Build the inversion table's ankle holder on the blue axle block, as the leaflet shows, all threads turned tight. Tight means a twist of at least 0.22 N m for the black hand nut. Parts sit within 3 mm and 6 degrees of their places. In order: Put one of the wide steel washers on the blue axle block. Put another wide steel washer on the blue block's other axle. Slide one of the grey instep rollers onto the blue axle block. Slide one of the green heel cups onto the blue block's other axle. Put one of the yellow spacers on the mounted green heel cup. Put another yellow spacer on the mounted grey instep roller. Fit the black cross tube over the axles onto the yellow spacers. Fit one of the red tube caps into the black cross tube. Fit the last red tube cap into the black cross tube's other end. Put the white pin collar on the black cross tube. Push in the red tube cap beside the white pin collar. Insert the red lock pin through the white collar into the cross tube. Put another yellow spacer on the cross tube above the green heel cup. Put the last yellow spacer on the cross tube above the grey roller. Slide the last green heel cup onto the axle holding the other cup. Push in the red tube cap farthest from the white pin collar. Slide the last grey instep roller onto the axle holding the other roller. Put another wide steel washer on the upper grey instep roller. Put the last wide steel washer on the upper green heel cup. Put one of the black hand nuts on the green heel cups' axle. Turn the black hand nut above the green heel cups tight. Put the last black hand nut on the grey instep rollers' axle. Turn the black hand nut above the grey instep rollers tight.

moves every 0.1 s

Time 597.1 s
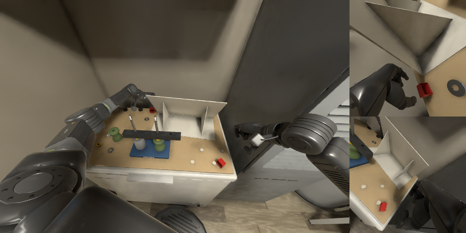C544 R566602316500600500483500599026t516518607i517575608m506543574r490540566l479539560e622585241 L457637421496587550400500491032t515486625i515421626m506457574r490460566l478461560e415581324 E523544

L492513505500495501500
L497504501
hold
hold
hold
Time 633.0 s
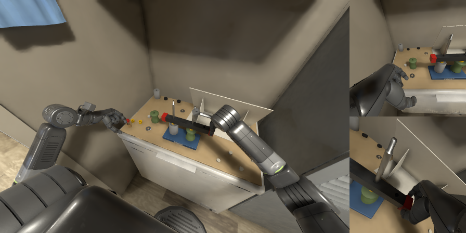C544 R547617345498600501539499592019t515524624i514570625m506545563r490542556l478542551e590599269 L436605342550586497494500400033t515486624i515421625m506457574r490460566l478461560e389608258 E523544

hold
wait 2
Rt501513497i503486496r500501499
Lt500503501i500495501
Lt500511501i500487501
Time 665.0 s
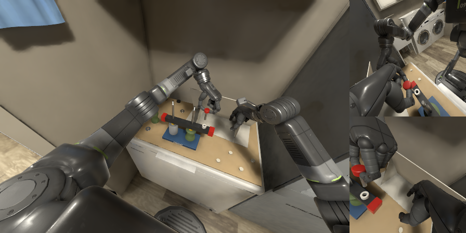C544 R568605346475597506524500597031t516515624i515579625m506543574r490540566l478539559e606595256 L536593351487597478422504562011t517471607i518436608m507455563r490457556l478459551e468569333 E523544

L502512490502509503500e508497499
L501507493501506502500e506497499
L500503496
hold
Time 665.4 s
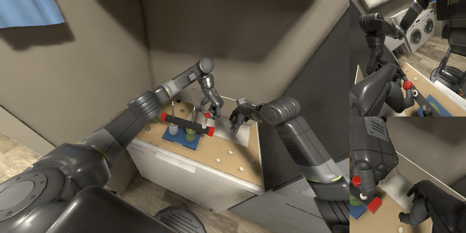C544 R568605346475597506524500597031t516515624i515579625m506543574r490540566l478539559e606595257 L537597348482597481428500569011t517471607i518436608m507455563r490457556l478459551e470569333 E523544

hold
hold
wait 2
L498499499
hold
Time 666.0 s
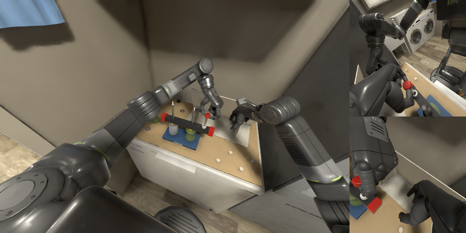C544 R568605346475597506524500597031t516515624i515579625m506543574r490540566l478539559e606595257 L537597348482597481428500569011t517471607i518436608m507455563r490457556l478459551e470569333 E523544

hold
L499499499
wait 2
L499500499
L499502499e499497501
L499502499e498496501
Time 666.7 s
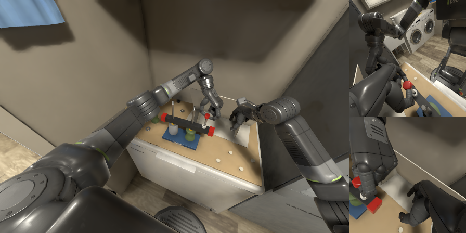C544 R568605346475597506524500597031t516515624i515579625m506543574r490540566l478539559e606595257 L537598348482597481428501569011t517471607i518436608m507455563r490457556l478459551e470569333 E523544

L498502500499500499500e498496501
L498503500e499497501
L499504499e499498501
L499504498e499498501
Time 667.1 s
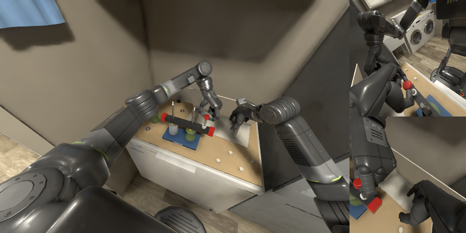C544 R568605346475597506524500597031t516515624i515579625m506543574r490540566l478539559e606595256 L537599348483596480428502569011t517471607i518436608m507455563r490457556l478459551e468568334 E523544

L499504498e499498501
L500503499
L499503499
L499502499
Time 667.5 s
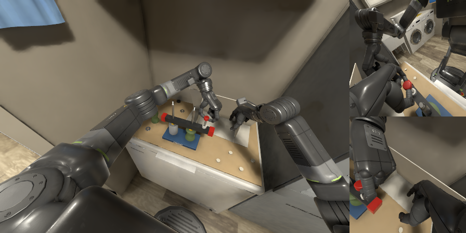C544 R568605346475597506524500597031t516515624i515579625m506543574r490540566l478539559e606595256 L537602348483596480428502569011t517471607i518436608m507455563r490457556l478459551e468567334 E523544

L499503499
L499504499
L499504499
L499504499
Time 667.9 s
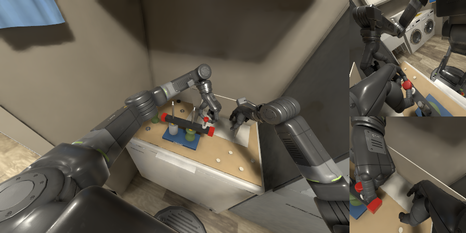C544 R568605346475597506524500597031t516515624i515579625m506543574r490540566l478539559e606595256 L537604348483596480428502569011t517471607i518436608m507455563r490457556l478459551e468568334 E523544

L499505499
L500505499
L500504499
L499504499
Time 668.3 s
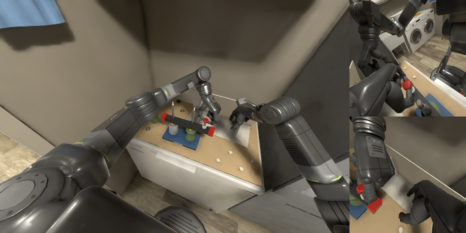C544 R568605346475597506524500597031t516515624i515579625m506543574r490540566l478539559e606595256 L537606348483596480428502569011t517471607i518436608m507455563r490457556l478459551e468570333 E523544

L499504498
L499504498
L499504499
L499505499
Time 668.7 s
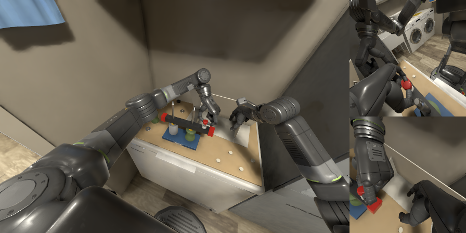C544 R568605346475597506524500597031t516515624i515579625m506543574r490540566l478539559e606595257 L537608348483597480428502569011t517471607i518436608m507455563r490457556l478459551e468571333 E523544

L499505499
L499504499
L500504499
L500504499
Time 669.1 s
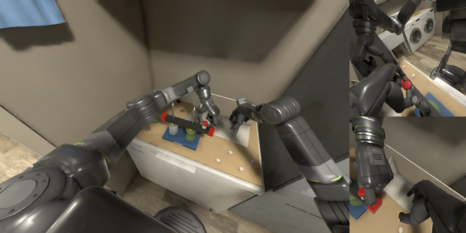C544 R568605346475597506524500597031t516515624i515579625m506543574r490540566l478539559e606595256 L537611348483596480428502569011t517471607i518436608m507455563r490457556l478459551e468572333 E523544

L499504499
L499503499
L499502499
hold
hold
